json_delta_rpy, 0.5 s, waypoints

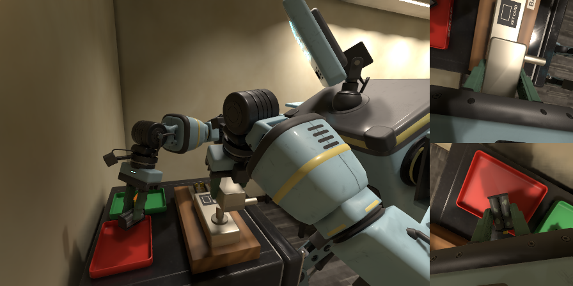R 730 -40 83, 25 23 -94, 67 -74 0, 31. L 512 67 179, 2 -38 -92, -100 -3 0, 49. Base. Camera 659 459 413, -27 -92 -28, -96 27 4

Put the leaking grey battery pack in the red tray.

{"right": {"position": {"x": 8.8, "y": 4.8, "z": -18.5}, "rotation": {"roll": 0.0, "pitch": -0.4, "yaw": 0.1}, "grip": 0.00}, "left": {"position": {"x": -0.2, "y": -0.2, "z": 0.3}, "grip": 0.36}}
